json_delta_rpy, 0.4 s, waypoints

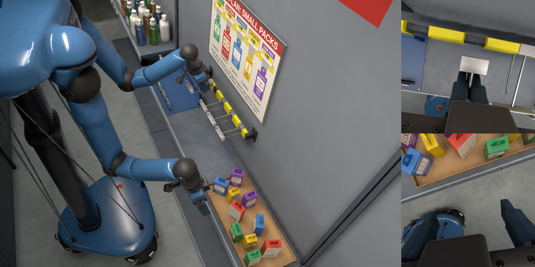R 377 -459 987, 29 -3 -96, -10 -99 0, 94. L 565 32 1060, 34 2 -94, 5 -100 0, 8. Base. Camera 141 -951 1988, 26 60 -76, 94 -35 4

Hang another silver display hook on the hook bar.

{"right": {"position": {"x": -0.1, "y": -0.3, "z": -0.1}}, "left": {"position": {"x": 28.1, "y": 1.1, "z": 0.8}, "rotation": {"roll": 0.0, "pitch": 0.7, "yaw": -0.5}, "grip": 0.00}, "base": {"forward": 0.0, "left": 0.1, "turn_left": 0.0}}
